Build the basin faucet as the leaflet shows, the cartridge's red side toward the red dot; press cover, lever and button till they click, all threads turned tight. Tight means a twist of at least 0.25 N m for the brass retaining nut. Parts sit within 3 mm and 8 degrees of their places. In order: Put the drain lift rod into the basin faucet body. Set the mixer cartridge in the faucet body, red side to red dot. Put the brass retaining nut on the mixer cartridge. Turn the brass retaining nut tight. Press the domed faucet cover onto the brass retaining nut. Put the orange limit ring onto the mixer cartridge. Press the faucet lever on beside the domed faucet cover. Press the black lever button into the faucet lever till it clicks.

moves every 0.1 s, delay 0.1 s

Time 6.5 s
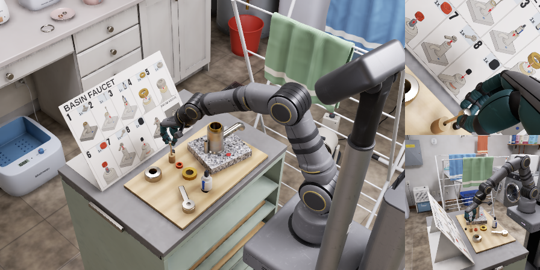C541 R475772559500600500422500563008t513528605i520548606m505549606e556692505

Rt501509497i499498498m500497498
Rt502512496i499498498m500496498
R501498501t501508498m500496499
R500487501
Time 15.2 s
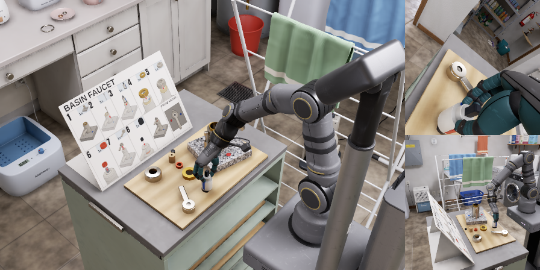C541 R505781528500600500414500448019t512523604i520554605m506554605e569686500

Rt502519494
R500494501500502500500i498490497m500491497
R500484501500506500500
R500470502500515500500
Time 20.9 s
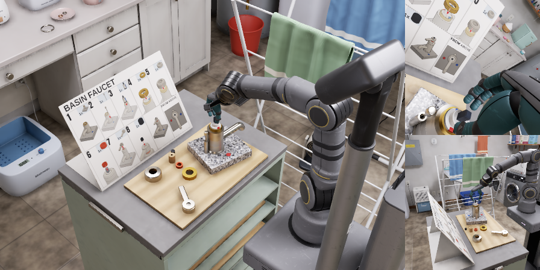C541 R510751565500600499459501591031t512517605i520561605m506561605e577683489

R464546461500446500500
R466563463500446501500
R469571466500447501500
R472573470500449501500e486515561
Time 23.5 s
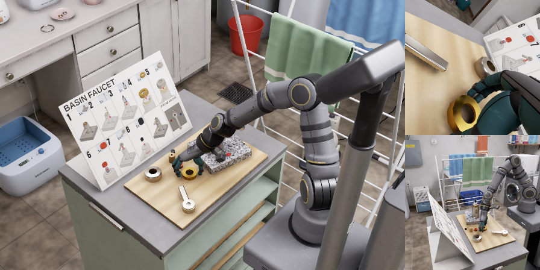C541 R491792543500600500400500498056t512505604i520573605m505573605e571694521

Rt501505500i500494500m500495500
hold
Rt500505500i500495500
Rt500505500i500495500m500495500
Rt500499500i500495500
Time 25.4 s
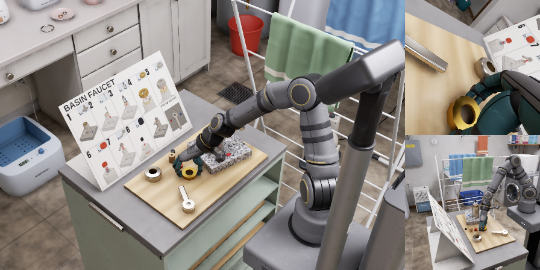C541 R490792543499600500400500497047t513508604i520567605m505567606e571694521

Rt500506500i499497500m500497499
Rt501519498i499491499m500491497
Rt502530493i498485497m500485495
Rt503533492i499484497m499483495
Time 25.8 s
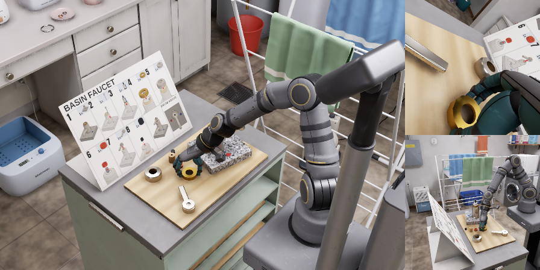C541 R491792543500600500400500498043t513510605i520565605m505565605e571694521

R500499501t503533491i498483497m499482495
R500487501500499500500
R501472502500496500500
R502449504500491500500i498483496
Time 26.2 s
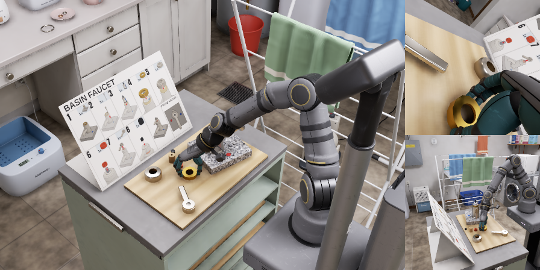C541 R491789543500600500400500497041t513511605i520565605m504564605e571693519

R505431506500486500500
R509419511500482500500
R515416517500480500500
R523418526500480500500
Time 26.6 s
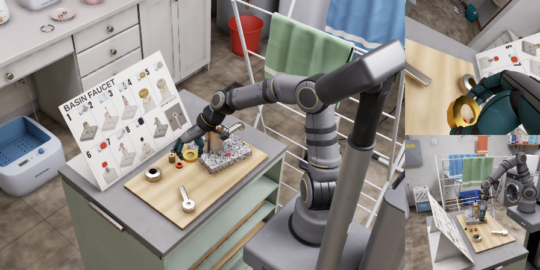C541 R492771545500600500401500483041t513511605i520565605m504564605e574689512

R531425535499479500500
R540441545499479500500t501533490
R546461552499480500500
R542487548500483500500
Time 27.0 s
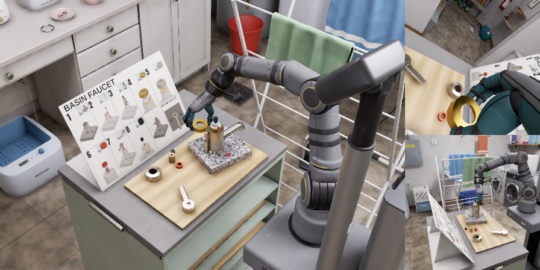C541 R503747557499600500409499459041t513511604i520564605m504564605e577689513

R533506537500487499500
R519513522500491499500
R509510510
hold
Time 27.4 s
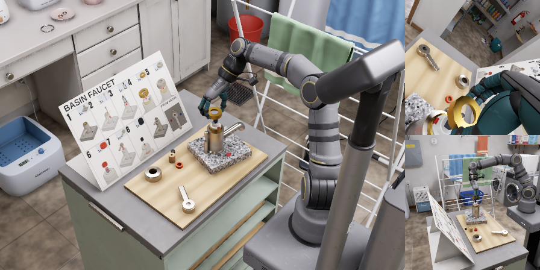C541 R511749567500600500414500449041t512511604i520564605m504564605e578693521

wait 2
R500500501
hold
R501501501499500500500
R502503501498500501500
R502509500
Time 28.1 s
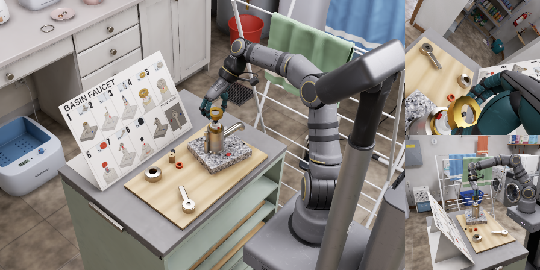C541 R511749567500600500414500448041t512511604i520564605m504564605e578693521

R501514500498500501500
R500518500
R500519500
R500517500
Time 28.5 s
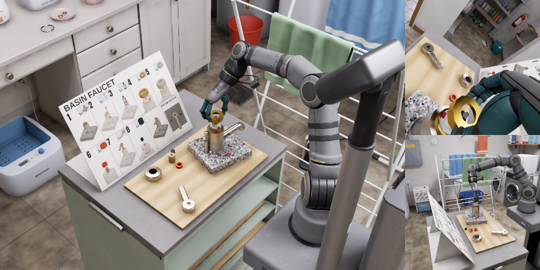C541 R512754567499600497414498448041t512511604i520564605m504564605e579694523

R500514500
R500511500
R500509501
R500507501
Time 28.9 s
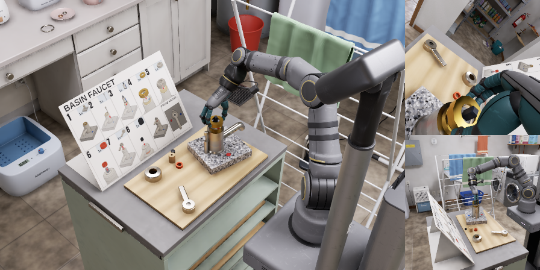C541 R512758567499600497414498448041t512511604i520564605m504564605e579695524

R500506500
R500506500
R500505500
R500504500
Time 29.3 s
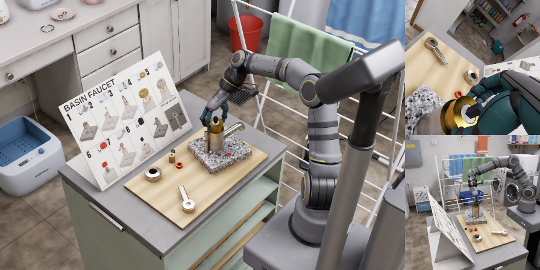C541 R512760567499600497415498448041t512511604i520564605m504564605e579695524

hold
hold
hold
R500501501501521499500
R499501501502543498500
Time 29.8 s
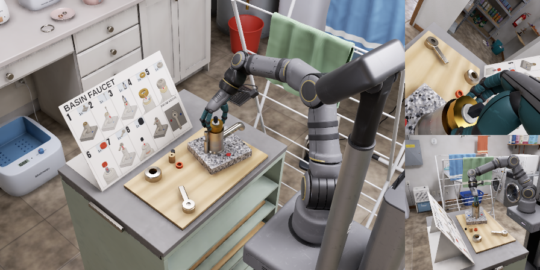C541 R512761567499600497414498448041t512511604i520564605m504565605e579695524

R499501501503562498500
R499501501502570498500
R500501502501570499500m501484495
R500501502501568499500
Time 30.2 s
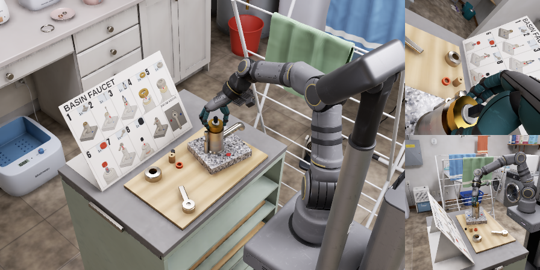C541 R511761567500600500400500497041t511511604i520564605m504564605e579688511

R501501502501562500500
R501501501501555500500
R501501501500549500500
R500501501500547500500
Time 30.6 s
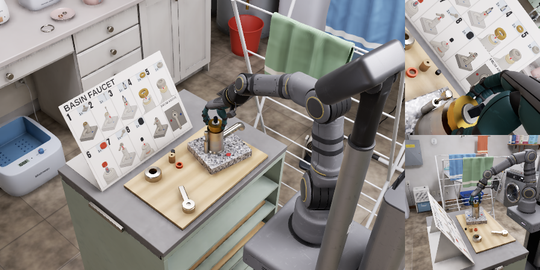C541 R511761567501600500421501561041t511511604i520564605m505565605e577684496

R500501501500548500500
R500501502501549499500
R501501502501555499500
R501501502501562499500
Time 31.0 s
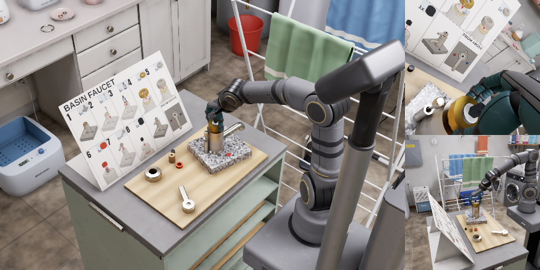C541 R511761567500600499460501592041t510511604i520564605m505565605e576684494

R501501503501568499500t506533491
R501501503501572499500
R501501502501573498500e464525548
R501501502501574498500
